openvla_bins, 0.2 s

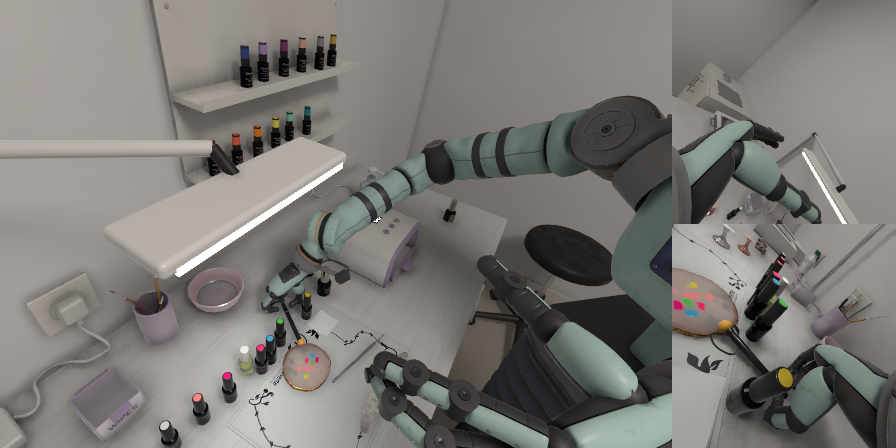R -111 181 718, -9 79 61, -90 20 -39, 11, tips 15 23 90, 14 56 92, 5 36 62. L 62 51 187, -68 -55 49, 73 -45 51, 81, tips 13 10 103, 18 -89 104, 3 -89 105. Camera 588, 10 -79 -60

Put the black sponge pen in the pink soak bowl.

127 131 130 128 128 128 34 128 128 128 128 128 128 128 128 128 128 128 128 128 128 128 255 128 128 128 128 128 128 128 128 128
